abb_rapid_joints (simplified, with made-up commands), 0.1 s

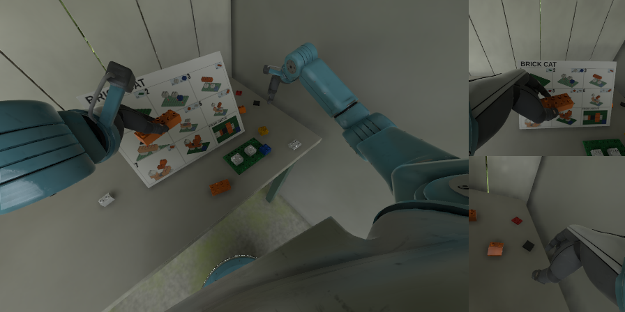R joints 58 45 -25 82 35 -76 49, 660 -421 92, 11 18 -98, 83 -55 -1, 34, tips 15 13 124, 15 81 126, 6 43 74. L joints 92 25 -68 137 38 -107 136, 480 14 255, 33 -59 -73, -87 -49 0, 14, tips 15 -26 124, 16 -67 125, 6 -45 63. Torso joints 194. Base. Camera 184 -31 486, 53 -25 -81, -43 -90 0
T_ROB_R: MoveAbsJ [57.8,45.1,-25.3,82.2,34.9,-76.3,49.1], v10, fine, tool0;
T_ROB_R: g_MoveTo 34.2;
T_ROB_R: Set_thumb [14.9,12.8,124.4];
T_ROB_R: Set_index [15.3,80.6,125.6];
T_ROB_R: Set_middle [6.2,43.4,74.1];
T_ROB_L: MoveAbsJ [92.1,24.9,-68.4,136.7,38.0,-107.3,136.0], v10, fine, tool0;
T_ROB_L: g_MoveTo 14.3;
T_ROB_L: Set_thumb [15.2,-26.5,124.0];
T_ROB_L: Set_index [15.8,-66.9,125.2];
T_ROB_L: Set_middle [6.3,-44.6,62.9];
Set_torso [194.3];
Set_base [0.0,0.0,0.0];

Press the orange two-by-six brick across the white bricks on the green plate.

T_ROB_R: MoveAbsJ [57.8,45.2,-25.2,82.3,35.0,-76.4,49.1], v10, fine, tool0;
T_ROB_R: g_MoveTo 34.1;
T_ROB_R: Set_thumb [15.0,12.9,124.4];
T_ROB_R: Set_index [15.3,80.4,125.6];
T_ROB_R: Set_middle [6.2,43.4,74.2];
T_ROB_L: MoveAbsJ [92.9,16.5,-72.9,132.5,35.2,-106.7,137.8], v400, fine, tool0;
T_ROB_L: g_MoveTo 0.3;
T_ROB_L: Set_thumb [17.3,-48.3,117.2];
T_ROB_L: Set_index [18.7,-45.2,118.1];
T_ROB_L: Set_middle [6.3,-44.7,62.9];
Set_torso [193.5];
Set_base [0.0,-0.1,0.0];
